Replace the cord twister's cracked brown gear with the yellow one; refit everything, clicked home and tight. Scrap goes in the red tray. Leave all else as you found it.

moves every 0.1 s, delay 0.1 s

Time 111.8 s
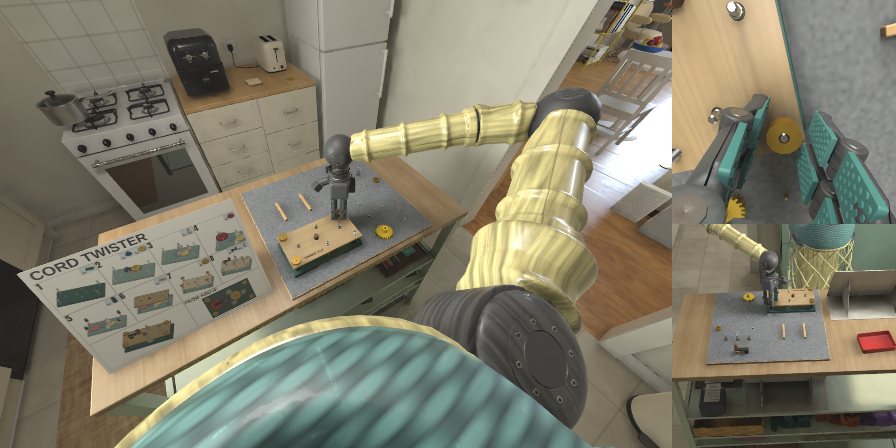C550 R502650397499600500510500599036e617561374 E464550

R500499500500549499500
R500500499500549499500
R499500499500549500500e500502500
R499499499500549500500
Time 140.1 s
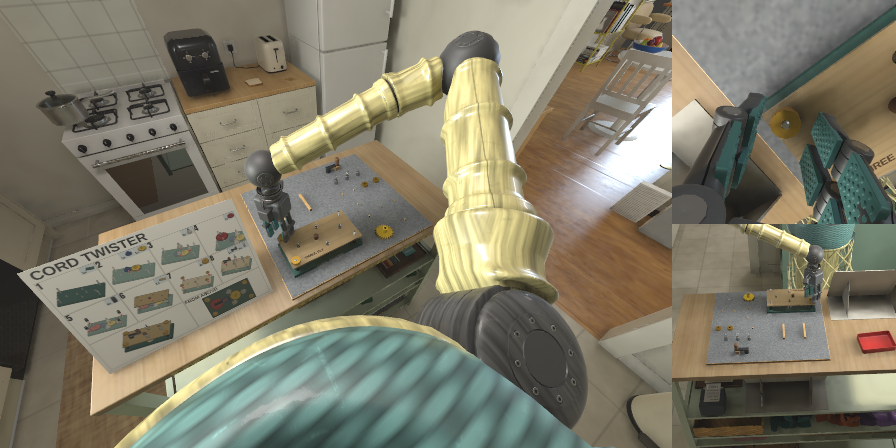C550 R457647371499600500592501461042e566543393 E464550

R500508499e500508502
Re499501500
hold
R499499499500500500460
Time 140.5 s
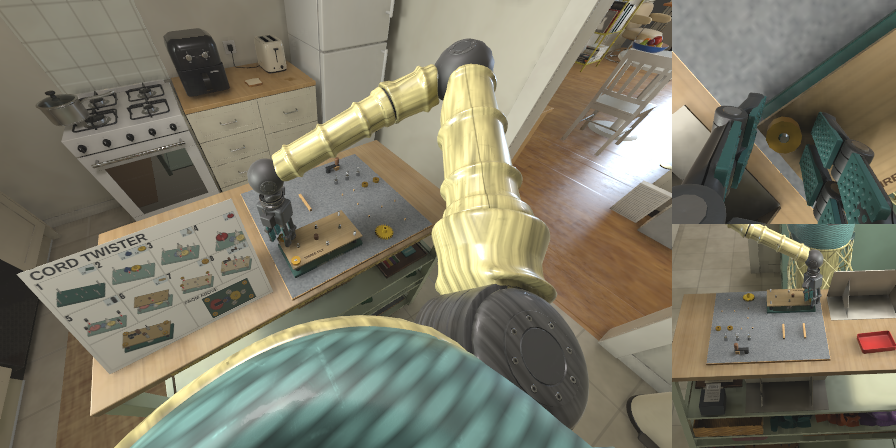C550 R457651371499600500592501461042e565546394 E464550

R499499499500500500460
R500500500500500500460
hold
hold
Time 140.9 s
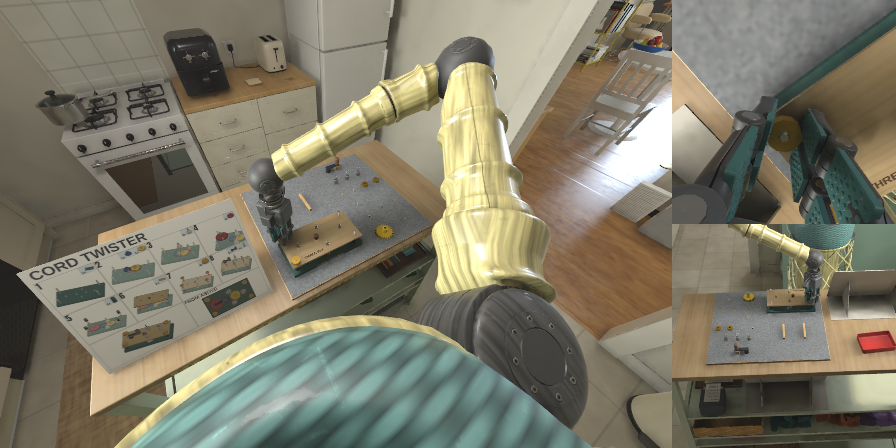C550 R457651371499600500592501461023e565545394 E464550

hold
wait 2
R499500500500479500500e502502501
R499500500500457500500
R499500500500450500500e500500500
